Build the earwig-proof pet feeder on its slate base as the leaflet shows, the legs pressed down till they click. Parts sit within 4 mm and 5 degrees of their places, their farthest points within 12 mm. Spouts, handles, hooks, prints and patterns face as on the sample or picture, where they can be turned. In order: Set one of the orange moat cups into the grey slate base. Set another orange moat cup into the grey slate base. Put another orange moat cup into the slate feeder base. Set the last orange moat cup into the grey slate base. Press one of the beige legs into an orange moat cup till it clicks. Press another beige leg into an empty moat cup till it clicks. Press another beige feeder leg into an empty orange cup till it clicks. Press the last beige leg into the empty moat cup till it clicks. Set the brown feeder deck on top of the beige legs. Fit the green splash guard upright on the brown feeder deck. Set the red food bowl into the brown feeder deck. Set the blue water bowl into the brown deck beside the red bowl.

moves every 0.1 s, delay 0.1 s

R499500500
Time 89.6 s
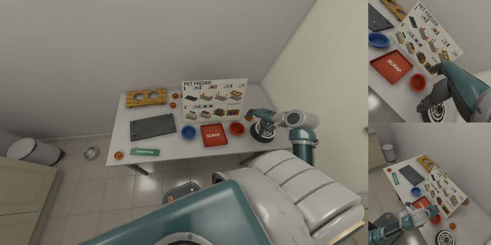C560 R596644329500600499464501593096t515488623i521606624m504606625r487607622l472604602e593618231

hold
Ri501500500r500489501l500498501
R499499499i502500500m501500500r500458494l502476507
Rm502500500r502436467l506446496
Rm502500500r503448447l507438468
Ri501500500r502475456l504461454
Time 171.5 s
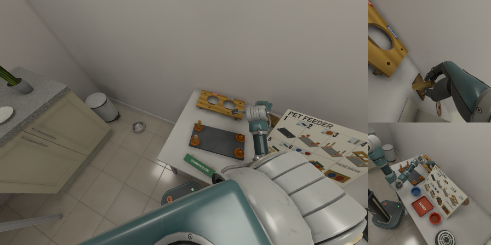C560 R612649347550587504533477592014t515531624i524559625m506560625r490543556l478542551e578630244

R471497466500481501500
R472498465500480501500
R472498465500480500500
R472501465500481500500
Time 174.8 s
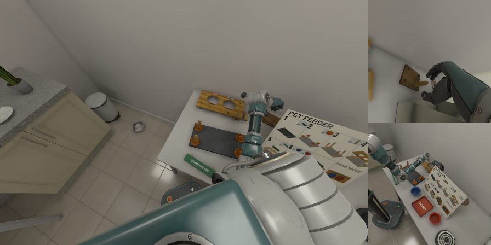C560 R633649352543587475578477558040t515519624i524574626m506574625r490539563l479540558e569630269

R551504493500527500500r500501501
R544510493500523500500r500501501l501500501
R527516494500514500500r500501501
R512518496r500501501
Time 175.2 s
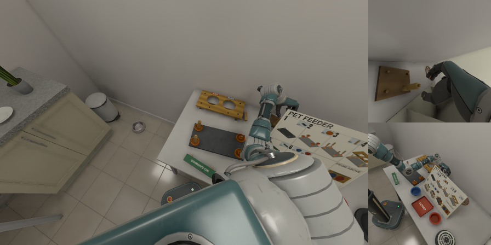C560 R652652350532587462594478527040t515519624i524574626m506574625r490540565l479539560e574621286

R501513497
R499505498500500499500
hold
hold
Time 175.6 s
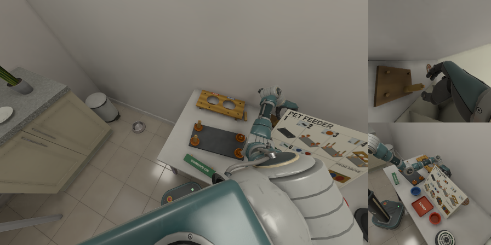C560 R653657350532586461594477525040t515519624i524574626m506574625r490540566l479539560e575620288

hold
hold
hold
R499498497
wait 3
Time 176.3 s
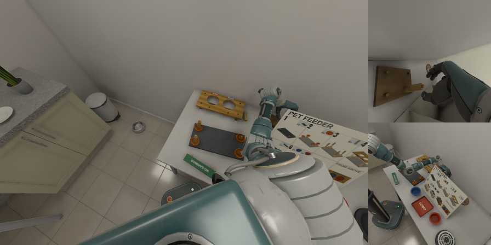C560 R653656349532586461594477525040t515519624i524574626m506574625r490540566l479539560e575620287

R500508498t500503500i500497500m500498501
R500517497t500505500i500495500m500496501
R499521497t500505500i500495500m500496500
R499517498t500505500i500494500m500494500
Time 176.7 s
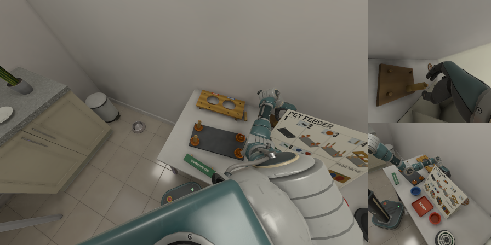C560 R653661349532586461594477525034t515522624i524570626m506571626r490540566l479539560e575620287

R499512498t500504500i500494500m500494500
R499508498t500504500i500494500m500495500
Rt499504500i500494500m500494500
Rt499504500i500494500m500494500
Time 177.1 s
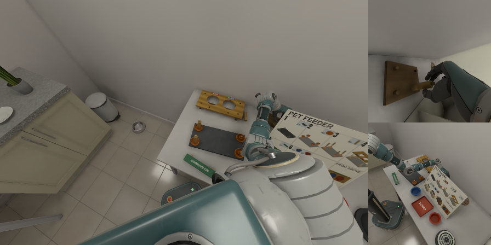C560 R653666349532586461594477525022t516527624i524563626m506565626r490540566l479539560e575620287

Rt500504500i500494500m500494500
Rt500500499i500494500m500494500
Rt501504499i500498499m500498499
Rt501510497i499497498m500497497r500500498l500500498
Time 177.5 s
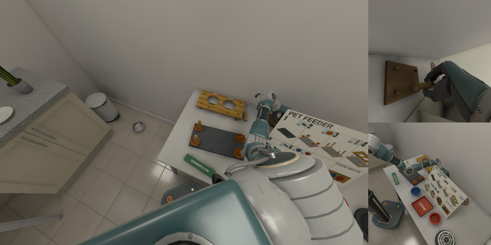C560 R653666349532586461594477525016t515527625i524558626m506559626r490540566l479539560e575620287

Rt501516496i499496498m500496497r500500497l500500497
Ri499495498
Ri499493498r500500497l501500497
Rm499494498r500500497
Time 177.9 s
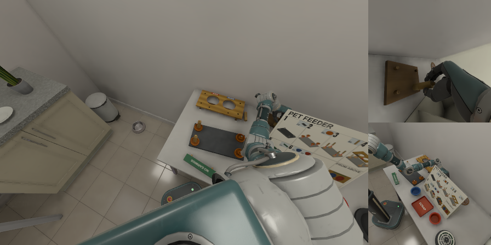C560 R653666349532586461594477525014t515530624i524559626m507560625r490540563l479539557e575620287

Rl501501498
R500494499r500500497l500500498
R500485499
R494474498m500495498r500501497l500500498
